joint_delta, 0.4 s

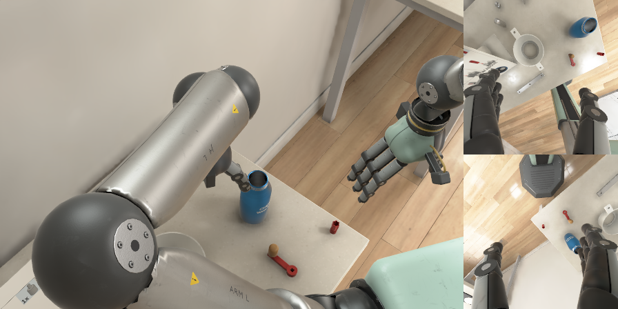R joints 138 23 -95 128 -71 43 111, 334 -44 364, 0 0 -100, 0 100 0, 126, tips 0 -75 145, 23 74 147, 0 74 147, -23 74 147. L joints -6 140 25 130 -61 44 -114, 386 296 362, 0 0 -100, 0 -100 0, 126, tips 0 76 145, 23 -74 147, 0 -74 147, -23 -74 147. Torso joints 803. Base. Camera -87 417 1139, 56 -20 -80, -28 -96 4

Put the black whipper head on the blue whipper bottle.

R442523473457522493497482t500512500i500487500m500487500r500487500 L516452452481542527488482t500487500i500513500m500513500r500513500 B500500500
